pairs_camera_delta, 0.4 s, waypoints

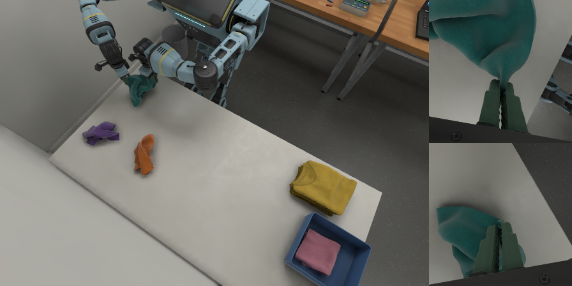R -453 -318 1248, -1 41 91, -58 -74 33, 6. L -305 -322 1251, 0 42 91, 48 -80 37, 5. Base. Camera 1898, 1 -41 -91

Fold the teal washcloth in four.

R: position x=+9 y=-16 z=-30 rotation rx=+0.3 ry=+5.9 rz=+13.1 grip=+1 | L: position x=+20 y=+2 z=-39 rotation rx=+0.2 ry=+0.4 rz=+0.7 grip=-5 | base forward=+0 left=+0 turn_left=+0.0
